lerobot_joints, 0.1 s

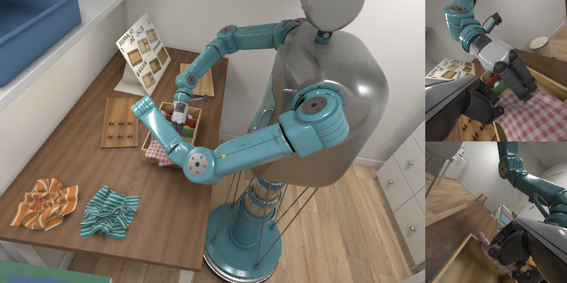R joints 67 33 -96 93 105 -28 -50, 406 -3 120, 1 26 -97, 5 96 26, 0, tips 16 43 122, 20 58 124, 4 57 124. L joints 52 11 -56 70 72 -69 -50, 481 -5 121, 0 0 -100, -1 100 0, 0, tips 16 -42 122, 20 -56 125, 4 -56 124. Torso joints 401. Base. Camera 278 732 853, -1 -72 -70, -98 -13 14
{"right_j1.pos": 67.0, "right_j2.pos": 33.2, "right_j3.pos": -95.6, "right_j4.pos": 93.4, "right_j5.pos": 105.2, "right_j6.pos": -27.8, "right_j7.pos": -50.1, "right_grip.pos": 0, "right_thumb_x.pos": 15.6, "right_thumb_y.pos": 43.1, "right_thumb_z.pos": 121.9, "right_index_x.pos": 19.8, "right_index_y.pos": 57.6, "right_index_z.pos": 124.4, "right_middle_x.pos": 3.8, "right_middle_y.pos": 57.3, "right_middle_z.pos": 124.2, "left_j1.pos": 52.5, "left_j2.pos": 11.5, "left_j3.pos": -55.5, "left_j4.pos": 69.8, "left_j5.pos": 71.6, "left_j6.pos": -69.0, "left_j7.pos": -49.9, "left_grip.pos": 0, "left_thumb_x.pos": 16.0, "left_thumb_y.pos": -41.9, "left_thumb_z.pos": 122.4, "left_index_x.pos": 20.0, "left_index_y.pos": -56.5, "left_index_z.pos": 124.8, "left_middle_x.pos": 3.9, "left_middle_y.pos": -56.1, "left_middle_z.pos": 124.4, "t1.pos": 400.9, "forward.pos": 0.0, "left.pos": 0.0, "turn_left.pos": 0.0}

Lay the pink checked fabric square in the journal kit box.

{"right_j1.pos": 65.7, "right_j2.pos": 33.8, "right_j3.pos": -94.5, "right_j4.pos": 92.9, "right_j5.pos": 106.3, "right_j6.pos": -28.2, "right_j7.pos": -52.5, "right_grip.pos": 0, "right_thumb_x.pos": 18.1, "right_thumb_y.pos": 60.8, "right_thumb_z.pos": 113.8, "right_index_x.pos": 19.7, "right_index_y.pos": 43.2, "right_index_z.pos": 118.4, "right_middle_x.pos": 4.4, "right_middle_y.pos": 51.3, "right_middle_z.pos": 121.4, "left_j1.pos": 52.4, "left_j2.pos": 10.7, "left_j3.pos": -55.7, "left_j4.pos": 68.6, "left_j5.pos": 71.4, "left_j6.pos": -68.5, "left_j7.pos": -50.3, "left_grip.pos": 0, "left_thumb_x.pos": 18.2, "left_thumb_y.pos": -62.0, "left_thumb_z.pos": 113.3, "left_index_x.pos": 20.2, "left_index_y.pos": -42.2, "left_index_z.pos": 118.8, "left_middle_x.pos": 4.2, "left_middle_y.pos": -50.0, "left_middle_z.pos": 121.3, "t1.pos": 400.8, "forward.pos": 0.0, "left.pos": 0.0, "turn_left.pos": 0.0}
